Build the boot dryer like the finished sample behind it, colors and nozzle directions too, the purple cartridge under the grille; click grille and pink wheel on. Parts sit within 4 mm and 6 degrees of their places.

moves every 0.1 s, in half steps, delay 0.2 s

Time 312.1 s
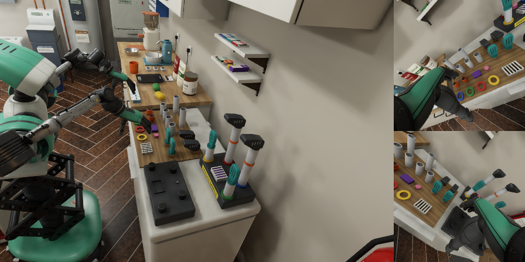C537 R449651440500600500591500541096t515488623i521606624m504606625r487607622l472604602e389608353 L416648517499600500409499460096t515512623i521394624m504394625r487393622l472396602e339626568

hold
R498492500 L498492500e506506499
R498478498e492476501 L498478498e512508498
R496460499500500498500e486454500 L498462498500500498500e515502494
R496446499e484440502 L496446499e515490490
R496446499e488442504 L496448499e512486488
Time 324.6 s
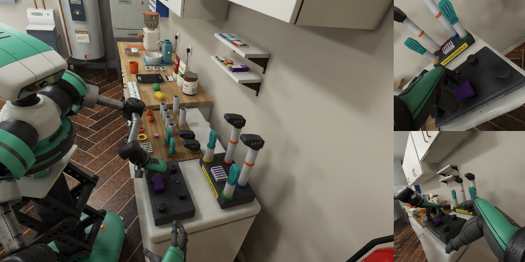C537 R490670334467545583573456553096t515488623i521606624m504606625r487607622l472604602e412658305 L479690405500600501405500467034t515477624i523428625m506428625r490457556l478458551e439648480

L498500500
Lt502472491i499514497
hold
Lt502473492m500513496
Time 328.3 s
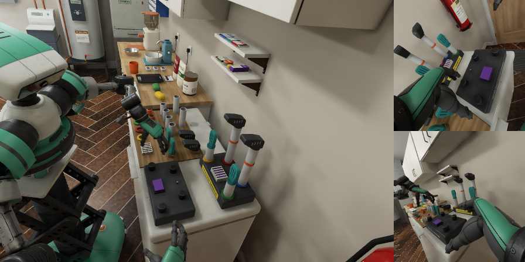C537 R490670334467545583573456553096t515488623i521606624m504606625r487607622l472604602e412658305 L470664431501600501406500534092t515507625i524399626m506400625r490459564l479461558e420636518

L463566606498558502500
L466574604498556502500r500501501
L468580600500554500500
L471582593500552500500
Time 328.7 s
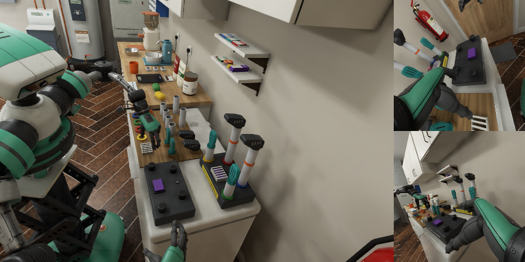C537 R490670334467545583573456553096t515488623i521606624m504606625r487607622l472604602e412658305 L460677456500600500432500573092t515507625i524399626m506400625r490460565l478461560e390627535

L473584581500548500500
L482574557500536500500
L488558532502524500500
L494536513502512502500
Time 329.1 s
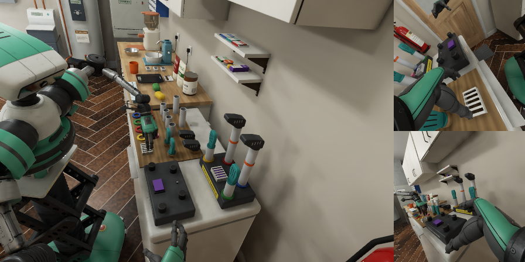C537 R490670334467545583573456553096t515488623i521606624m504606625r487607622l472604602e412658305 L454693474500600500460500592092t515507625i524399626m506400625r490460566l478461560e378621537

L497518505
L498508500500502500500
L500504500
hold
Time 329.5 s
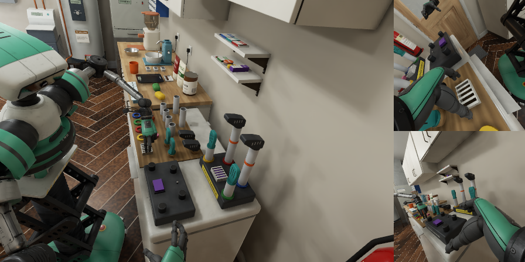C537 R490670334467545583573456553096t515488623i521606624m504606625r487607622l472604602e412658305 L453700477500600500467499595092t515507625i524399626m506400625r490460566l478461560e379622537

hold
hold
L500516500t500496500i500505500m500505500
L500530500500500502500t500490500i500510500m500511500
L498534500t500490500i500510500m500511500
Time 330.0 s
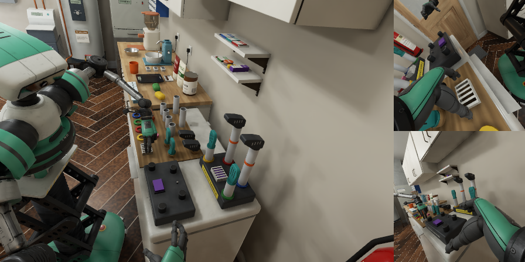C537 R490670334467545583573456553096t515488623i521606624m504606625r487607622l472604602e412658305 L453701477500600500468500595092t515507625i524400626m506400625r490460566l478461560e379623537

L500524500t500492500i500503500m500505500
Lt500501500i500503500
L500504500t500492500i500503500m500505499l501500499
Lt501472498i499513500m500514498r500500497l501499498
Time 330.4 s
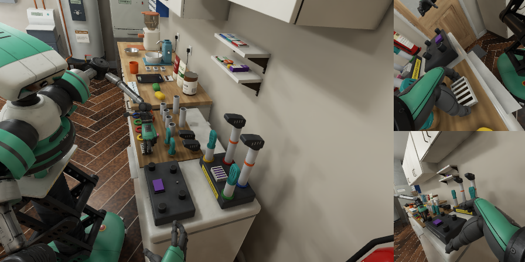C537 R490670334467545583573456553096t515488623i521606624m504606625r487607622l472604602e412658305 L453707477499600500468499595073t515498625i524409626m506410625r490460566l478461560e381625536

Lt503453492i499521499m499522496l501500497
Lt503450489i498524498m499525495r500500497l501500497
Lt503453490i498525498r500500497l501500497
L500498500t502459492i499522498m500523496r500500497
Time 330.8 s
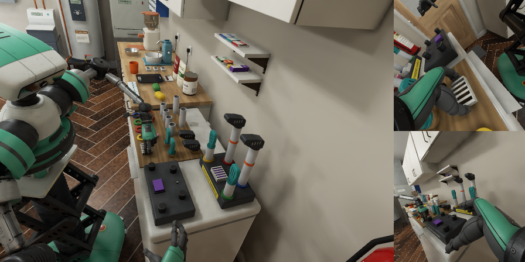C537 R490670334467545583573456553096t515488623i521606624m504606625r487607622l472604602e412658305 L453707477499600500468499595069t515495625i524411626m506411625r490460563l479461557e381625536

L500492500t502462494i499520499m500521497r500500497l500500498
L500480498t501466495i499518499m500519497r500499497l500500498
L506456483t501470496i499515499m500516497l500500498
L513434464t501472497i499514500m500516498r500499497l500499498
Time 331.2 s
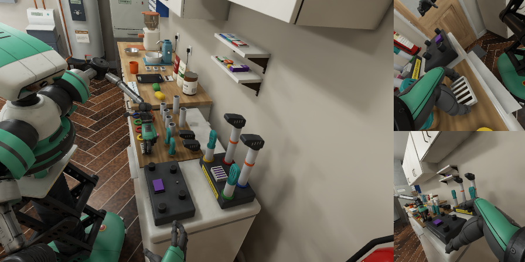C537 R490670334467545583573456553096t515488623i521606624m504606625r487607622l472604602e412658305 L453706477499600500468499595069t515495625i523411626m506411625r490460560l479461554e381625536

L524422430t501473497m500515498
L532424402t501476498i500511500m500513499r500499498l500499499
L540434383t501478499i500510500m500512499l500499499e584542478
L543444377t500480499i500509500m500511499r500499499l500499499
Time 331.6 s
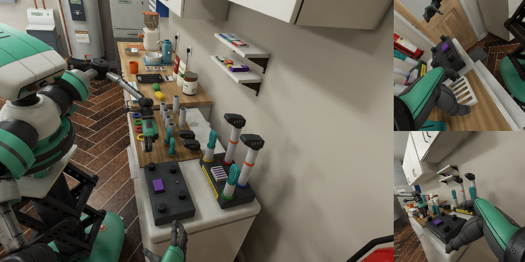C537 R490670334467545583573456553096t515488623i521606624m504606625r487607622l472604602e412658305 L456695469499600500468499595069t515496625i523411626m506411625r490459557l479460552e383625536

L544452372t500482500i499509500r500499499l500499499
L544462370t501478499i499510500m499512499r499498499
L546472368t501476499i499511500
L543482366t502472498i499513500m500514498e607524412
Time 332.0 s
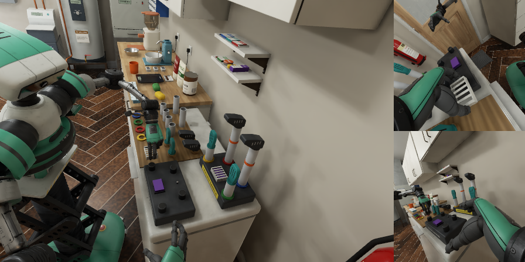C537 R490670334467545583573456553096t515488623i521606624m504606625r487607622l472604602e412658305 L466682441499600501468499595070t515496625i524411626m507411625r490458556l478459551e403634529

L544498368t502471498m500515498e594520406
L541514379500502498500t502471497e577518406
L530534411e548520428
L517546449
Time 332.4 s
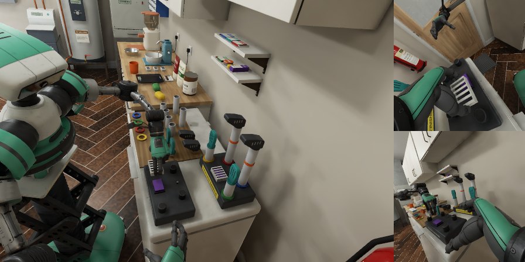C537 R490670334467545583573456553096t515488623i521606624m504606625r487607622l472604602e412658305 L475679414499600501468498595070t515496625i524411626m506412625r489457556l478458551e425640511

L507538481
L501522496
L500510502t501473498
hold
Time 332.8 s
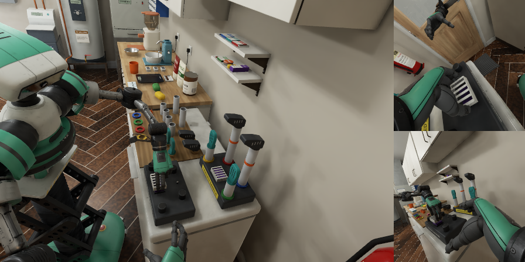C537 R490670334467545583573456553096t515488623i521606624m504606625r487607622l472604602e412658305 L479687404499600501469499595069t516496625i524411626m506411625r489457556l478458551e432644500

Lt501474498i499512500m500514498
hold
hold
L500510500
L500520500498500498500
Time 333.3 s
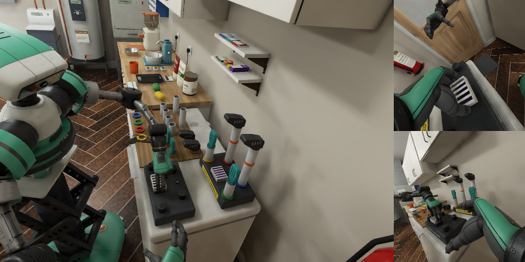C537 R490670334467545583573456553096t515488623i521606624m504606625r487607622l472604602e412658305 L479688404500600501469499595070t515496625i523411626m506411625r489457556l478458551e432645500

L498522500
L498512500
L500504500
hold
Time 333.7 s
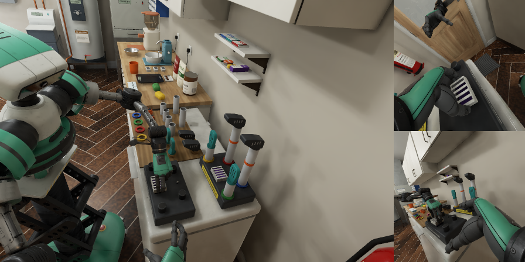C537 R490670334467545583573456553096t515488623i521606624m504606625r487607622l472604602e412658305 L479691404500600500469500595070t515496625i523411626m506411625r489457556l478458551e431646501

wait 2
L500500500
hold
L500504500
L500506500
L500508500
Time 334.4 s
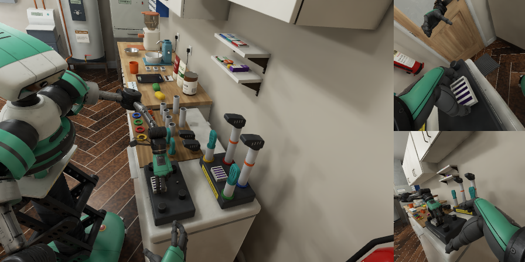C537 R490670334467545583573456553096t515488623i521606624m504606625r487607622l472604602e412658305 L479691404500600500469500595070t515496625i523411626m506411625r489457556l478458551e431646501

L500508500
L500510500
L498510500
L500506500
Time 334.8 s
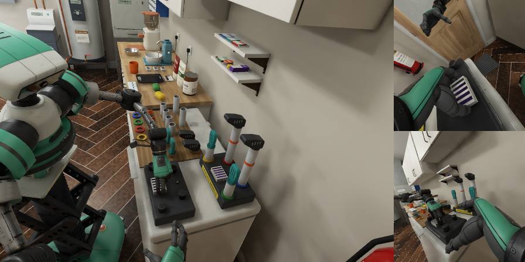C537 R490670334467545583573456553096t515488623i521606624m504606625r487607622l472604602e412658305 L479693404500600500469500595070t516496625i523411626m506411625r489457556l478458551e431647501

L500506500502500500500t500475498m499513498
hold
hold
Lt501470497i500514500m500515498
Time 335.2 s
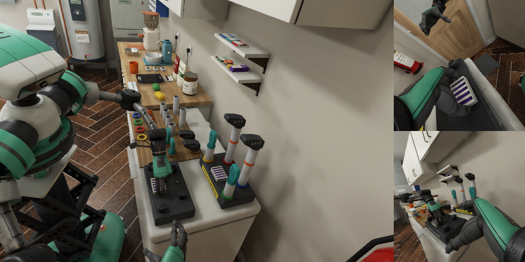C537 R490670334467545583573456553096t515488623i521606624m504606625r487607622l472604602e412658305 L479694404501600500469500595070t515496624i523411626m506412625r489457556l478458551e431647500

Lt502454490i499522498m500523495r500500501l501500501
L500506502t503449487i499525497m500525494
L500510502t503448487i498526497m499526494
L500514502t503450488i498525497r500500499
L500518502t502455491i498522498m499523496l500500499
L500522502t502460493i499519498m500520496
L500526502t501464495i499516499m500518497
L500528502t502468496i499515499m500516497
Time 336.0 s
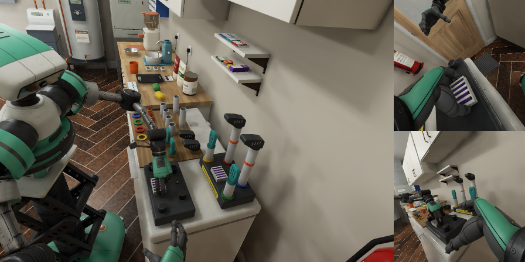C537 R490670334467545583573456553096t515488623i521606624m504606625r487607622l472604602e412658305 L479694404501600500469500595069t515496624i523412626m506412625r490457556l478458551e431647500

L500532502t501471498i499513500m500514499
L500536502t501473498i500511500m500512499
L504502499500500500500t501475499i500510500m500511499
L502498502500500502500
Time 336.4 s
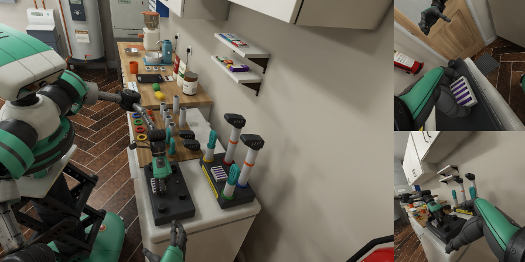C537 R490670334467545583573456553096t515488623i521606624m504606625r487607622l472604602e412658305 L479695404502600500469500595069t515497624i523413625m506413625r490457556l478458551e431648500

hold
hold
hold
hold
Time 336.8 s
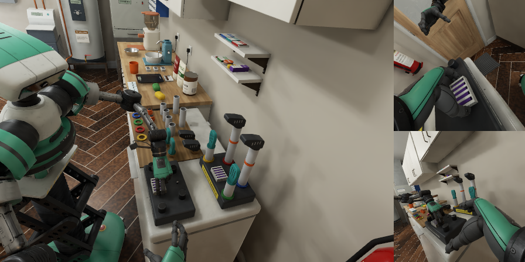C537 R490670334467545583573456553096t515488623i521606624m504606625r487607622l472604602e412658305 L479695404501600500469500595070t516498624i524413625m507413625r490457556l478458551e431648500

L500498500t500471498i499513500m499514498
L498496500t502457493i498519498m499520496l500500501
Lt502456492i498520498m499521496
L500496500t502455491i498522498m500522495
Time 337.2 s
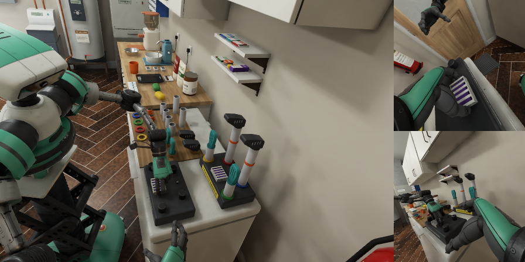C537 R490670334467545583573456553096t515488623i521606624m504606625r487607622l472604602e412658305 L479695404501600500469500595070t515497624i524413625m506413625r490457556l478458551e431648500

Li499521498l501500500
Lt502457492i499520498m500521496
Lt501469497i499515500m500516498
L500498500t500489500i499505500m500506500l499500500
L500502500t500501500i499500500m499500500
Lt500501500i500499500m500499500
L500500500t500501500i500498500m500498500
L500498500t500501500i500498500m500498500
L500494500t500504500i500495500m500495500r500501502l501500501
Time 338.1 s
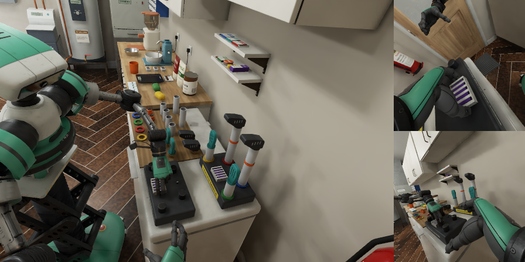C537 R490670334467545583573456553096t515488623i521606624m504606625r487607622l472604602e412658305 L479695404501600500469500595074t515499624i523411625m506411625r490457556l477458551e431648500

L498482500t500505500i500494500m500494500l501501503
L497468505t500503500m500495500r500502506l502502505
L491454522500494500500t499500500r500501504l501501503
L482448547500488500500t500499500r500503504l501502503
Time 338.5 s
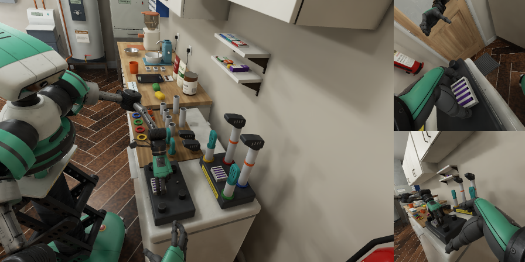C537 R490670334467545583573456553096t515488623i521606624m504606625r487607622l472604602e412658305 L479692404501600500469500595084t515504624i524405626m506405625r490458558l478459553e431647500

L469458581500482500500t500499500r500502503l501501503
L459472609500480502500t500499500r500501503l501501503
L453488626500478502500e407464600
L452498628500476502500r500500502l500500502
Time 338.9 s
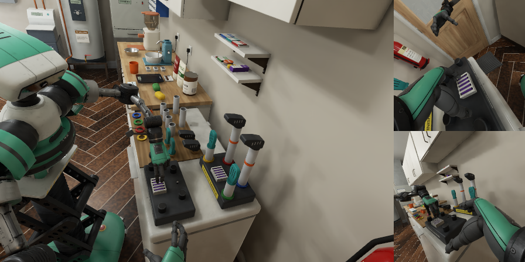C537 R490670334467545583573456553096t515488623i521606624m504606625r487607622l472604602e412658305 L474683416501600500460500592084t515503624i523404626m506404625r490461563l479461557e426643509

L452508628500474502500r500499502
L451512626500472502500
L453516626500472502500
L453520626500474502500
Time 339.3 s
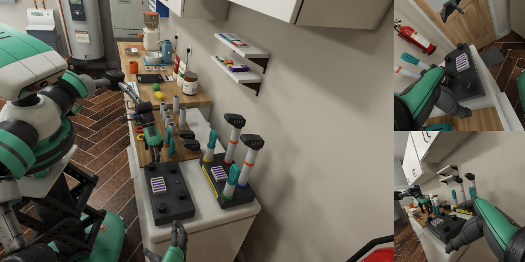C537 R490670334467545583573456553096t515488623i521606624m504606625r487607622l472604602e412658305 L465683442501600500445500583084t515503624i523404626m506404625r490460566l479461560e405635528

L453524626500474502500
L453526626500474502500
L455530624502474502500e396430495
L457534621502474502500e411444486
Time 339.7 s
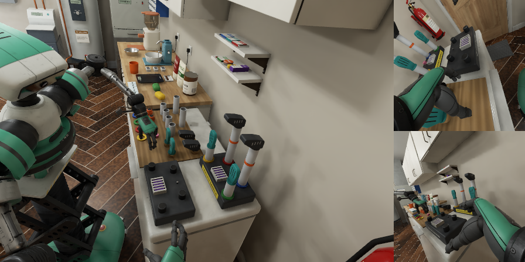C537 R490670334467545583573456553096t515488623i521606624m504606625r487607622l472604602e412658305 L455687468500600500430500571084t515503624i523404626m506404625r490460566l479461560e378621537

L458542617500476502500e429458484
L461546609500480502500
L470546583500484500500
L481544553500490500500
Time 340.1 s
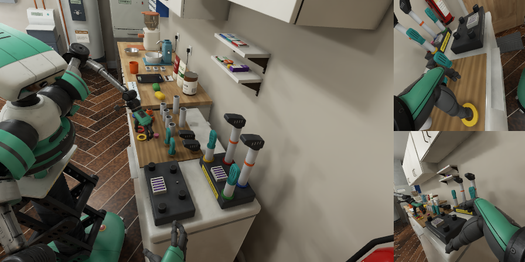C537 R490670334467545583573456553096t515488623i521606624m504606625r487607622l472604602e412658305 L446695492499600500418500557084t515503624i523404626m506404625r490460566l479461560e359608534

L492532525
L497518507
L500506500
L500502498
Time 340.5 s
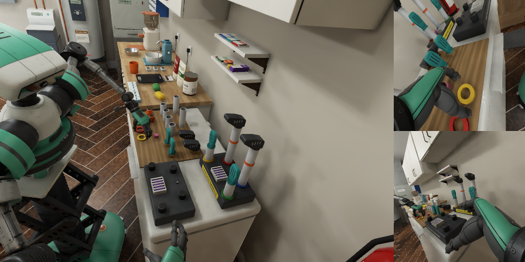C537 R490670334467545583573456553096t515488623i521606624m504606625r487607622l472604602e412658305 L442703502499600499415500552084t515503624i523404626m506404625r490460566l479461560e356607533

L500500500
hold
hold
R500500500 L500512500t500494500i500505500m500506500
L498524498502498502500t500488500i500511500m500511500
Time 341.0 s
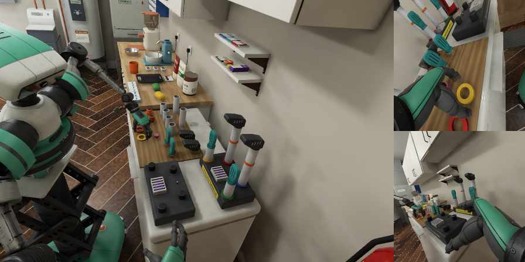C537 R490670334467545583573456553096t515488623i521606624m504606625r487607622l472604602e412658305 L442703502499600500415500552084t515503624i523404626m506404625r490460566l479461560e356607533

L498526498t500488500i500511500m500512500
L500518500t500488500i500511500m500512500
L500510500t500496500i500501500m500502500
Lt501481498i500509499m500509498r500500498l500499498
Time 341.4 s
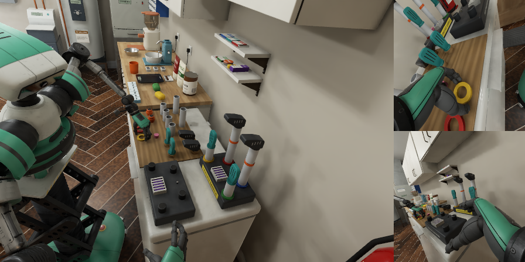C537 R490670334467545583573456553096t515488623i521606624m504606625r487607622l472604602e412658305 L442708502499600501414498552061t515491624i523415626m506415625r490460566l479461560e358608534

Lt500502500i500504500m500501500r501500500l501500500
Lt499500500i500501500r500500501
Lt501482497i499509499m500510498r500500499l500500499
L500502502500500500500t503461489i499517497m500518495r500500497l500500497
Lt505453483i498523495m499523493r500500497
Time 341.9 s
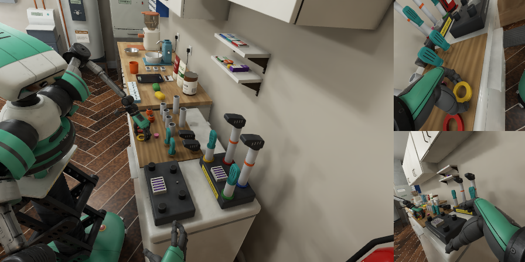C537 R490670334467545583573456553096t515488623i521606624m504606625r487607622l472604602e412658305 L442708502499600501414499552053t515487624i524420625m506419625r491460565l479461559e359608534

L498500502t503460487i498521496m499521494r500500497l501499497
L498500500t503464489i498520496m500520495r500500497
Lt502472493i499516498m501516497l501499498
L500492500t501480496i499512499m501511498r500500497l500500498
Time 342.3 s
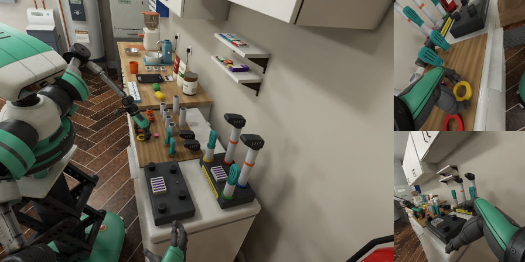C537 R490670334467545583573456553096t515488623i521606624m504606625r487607622l472604602e412658305 L442708502499600500414499552047t516483624i524420625m505420625r490460563l479461556e359609534

L502482498t500487498i499508499m500508499l500500498
L507462481500502500500t500491499i499506500m500506499r500499497l500500498
L514444458500504500500t500493499i499504499m500505499l500499498
L526436426500506500500t500494499m500504499r499499499
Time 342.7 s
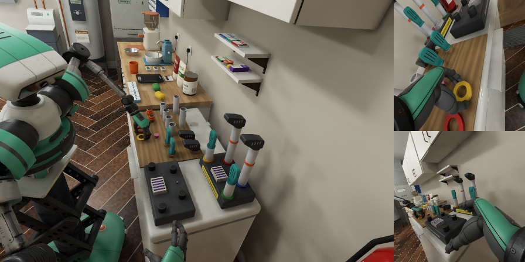C537 R490670334467545583573456553096t515488623i521606624m504606625r487607622l472604602e412658305 L442707502499600501414499552049t516484624i524421625m506420625r491460559l479460554e358608534

L534436402500508500500t500490499m500505499r499498499
L540442387500508500500t501484498i499507500m500508499
L544448383500508500500t502476495i499511499m500511497
L543456379500508500500t502474495i499512499m500513497
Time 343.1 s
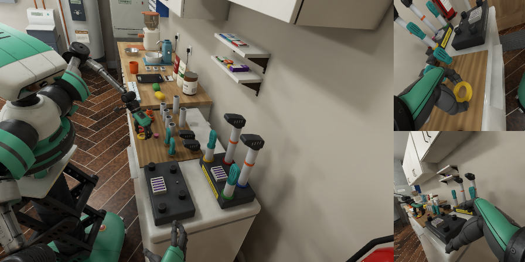C537 R490670334467545583573456553096t515488623i521606624m504606625r487607622l472604602e412658305 L447695488499600501417499555050t515486624i524421625m506420625r490459557l479459552e361608534

L543460379498508500500t501476495
L543464377498508498500t501478496m500511498r500499499l500499499
L545470376500508498500t501481497i498510499m500510498e629580469
L543480377500508500500t501483497i498508499m500509498e633572453
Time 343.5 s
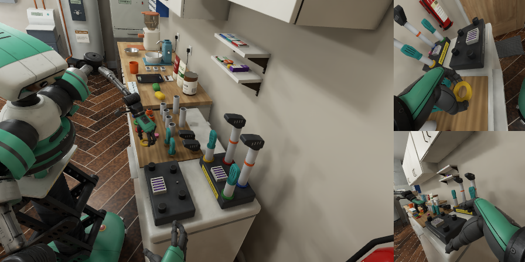C537 R490670334467545583573456553096t515488623i521606624m504606625r487607622l472604602e412658305 L455686467498600501420498559048t516484624i524421625m506421625r490457557l479459552e378621537

L540492383500508500500t501485498i499507499m500508498e623560440
L530512411500506500500t501487498m500507498
L520522443500504498500i499507499
L508522473
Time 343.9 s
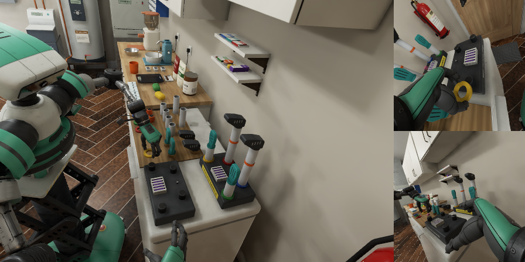C537 R490670334467545583573456553096t515488623i521606624m504606625r487607622l472604602e412658305 L465681439498600501424498564049t515485624i524421625m506421625r490457556l478458551e405636528

L501514492t501484498m501508499
L498508500t501481497i499509499m501509498
Lt501480497
hold
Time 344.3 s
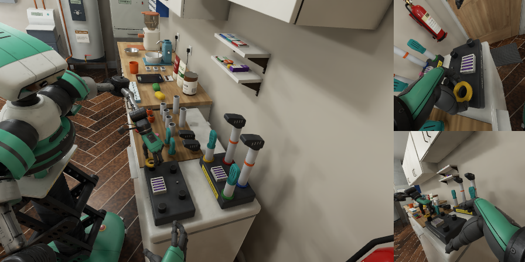C537 R490670334467545583573456553096t515488623i521606624m504606625r487607622l472604602e412658305 L468685431499600501425498566049t516485624i523421625m506421625r490457556l478458551e412641523

Lt501482497m500509498
hold
Lt500483497i499508499
L500500502m500508498
L500504502t500484497
L501508504
L501510504
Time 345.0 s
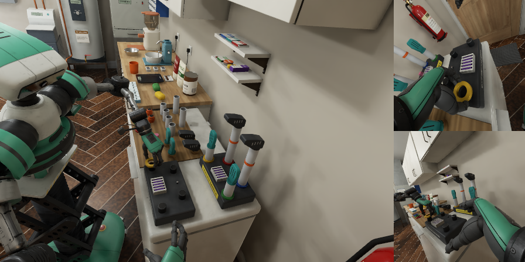C537 R490670334467545583573456553096t515488623i521606624m504606625r487607622l472604602e412658305 L467686431499600501425499566049t515485624i524421625m506421625r490457556l478458551e411641523

L500510502t501482497i499509499m500509498
L500510500t502480497
L500510498m500510498
L500510498
